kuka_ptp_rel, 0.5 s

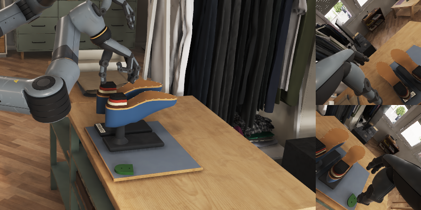R joints 77 55 -49 120 64 -97 64, 552 -65 283, 0 -8 -100, 99 16 -1, 73, tips 17 2 124, 28 91 125, 6 91 125, -13 40 66. L joints 87 68 -44 108 79 -98 56, 579 170 403, 0 0 -100, -100 0 0, 96, tips 17 13 122, 29 -106 123, 6 -107 125, -18 -107 121. Torso joints 570. Camera 288 -1422 729, 26 90 -36, 96 -26 7

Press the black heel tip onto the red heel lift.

R: PTP_REL {A1 -2.82, A2 6.20, A3 4.22, A4 3.17, A5 3.24, A6 0.63, A7 -2.77}
R: GRIP(73.1)
